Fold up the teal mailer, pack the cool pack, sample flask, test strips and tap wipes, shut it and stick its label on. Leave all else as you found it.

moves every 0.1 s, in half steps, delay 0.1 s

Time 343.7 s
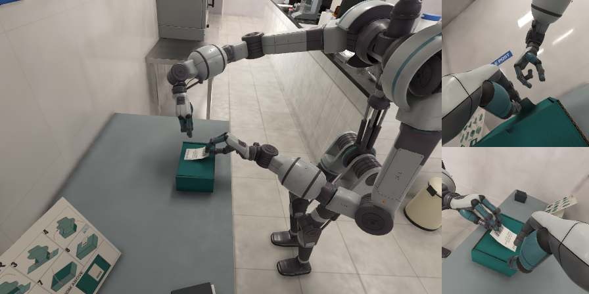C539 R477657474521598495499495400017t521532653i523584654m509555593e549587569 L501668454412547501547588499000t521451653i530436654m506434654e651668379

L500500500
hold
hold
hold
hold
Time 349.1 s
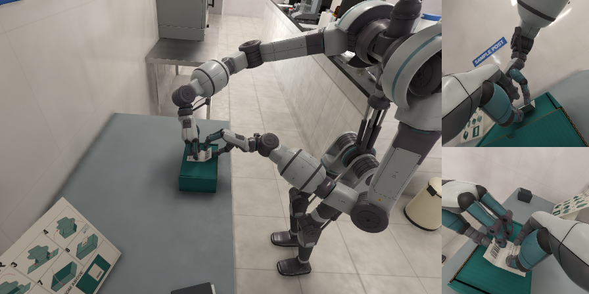C539 R486671452521598495499495400017t527532654i523584654m509555593e547595559 L502667454424565498565576502027t522469653i530422655m506422655e648669382

R500510502t493497500 L552486500t499495500
Rt491496500 L552484498t499494499
Rt490496500 L550482500
Rt489495500 L534486501t498494499
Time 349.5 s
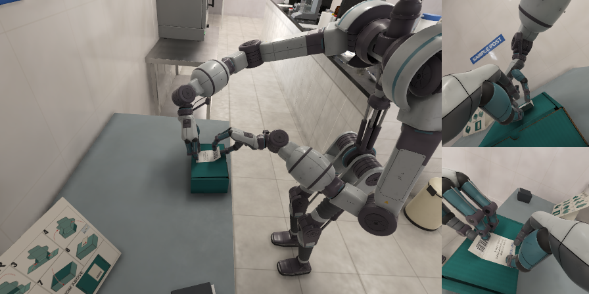C539 R486671452521598495498495400017t525533653i523584654m509555593e547595559 L512664454428569499569572502023t522466654i530422655m506422655e654668379

Rt492496500 Lt499495499
Rt494496500 L502500498
hold
hold
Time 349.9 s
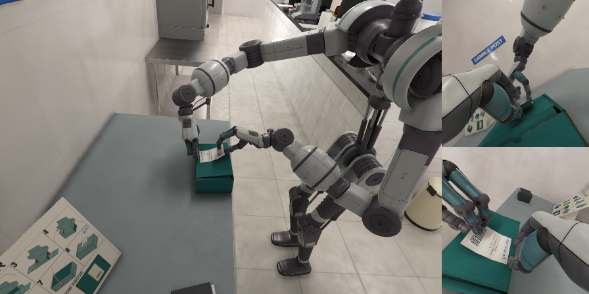C539 R486671452521598495498495400017t521532653i523584654m509555593e547595559 L515663454428569499569572502018t522461653i530422655m506422655e657668378

Lt499501500
Rt495496501 L496502500
Lt499502500
L496502500t499502500
